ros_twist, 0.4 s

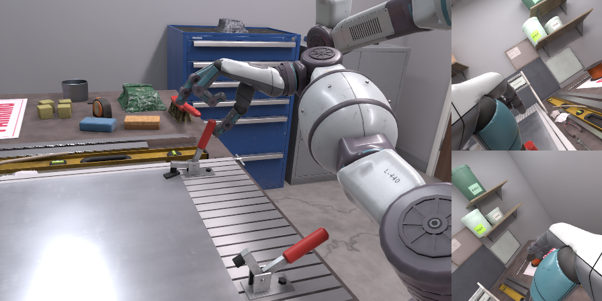R 443 -506 572, 85 34 -39, 38 -93 1, 119, tips 21 -14 152, 30 130 154, 6 130 155. L 586 -353 132, 65 -12 -75, -74 13 -66, 53, tips 21 -7 153, 21 -105 155, 9 -55 93. Camera 785 375 354, -31 -88 -37, -95 31 5

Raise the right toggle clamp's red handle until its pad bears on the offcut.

right_twist: {linear: {x: 0.000, y: 0.000, z: 0.000}, angular: {x: 0.00, y: 0.00, z: 0.00}}
right_gripper: {position: 0.119}
right_thumb: {thumb_x: 0.000, thumb_y: 0.000, thumb_z: 0.000}
right_index: {index_x: 0.000, index_y: 0.000, index_z: 0.000}
right_middle: {middle_x: 0.000, middle_y: 0.000, middle_z: 0.000}
left_twist: {linear: {x: 0.008, y: -0.001, z: 0.005}, angular: {x: 0.00, y: 0.00, z: 0.00}}
left_gripper: {position: 0.041}
left_thumb: {thumb_x: 0.000, thumb_y: -0.015, thumb_z: -0.001}
left_index: {index_x: 0.000, index_y: 0.000, index_z: 0.000}
left_middle: {middle_x: 0.000, middle_y: 0.000, middle_z: 0.000}
